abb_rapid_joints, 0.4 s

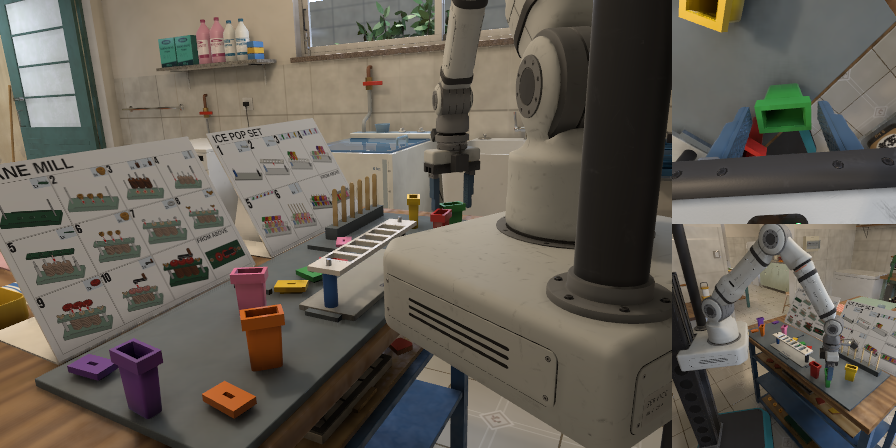R joints 29 43 106 0 31 -13, 519 -250 907, 0 0 -100, -27 -96 0, 66. Torso joints 589. Base. Camera -287 516 1171, 83 -49 -26, -52 -86 -5
MoveAbsJ [28.6,42.6,106.3,0.0,31.1,-13.2], vmax, fine, tool0;
g_MoveTo 66.4;
Set_torso [588.6];
Set_base [0.0,0.0,0.0];

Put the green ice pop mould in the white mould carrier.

MoveAbsJ [28.6,42.6,106.2,0.1,31.2,-13.2], vmax, fine, tool0;
g_MoveTo 42.4;
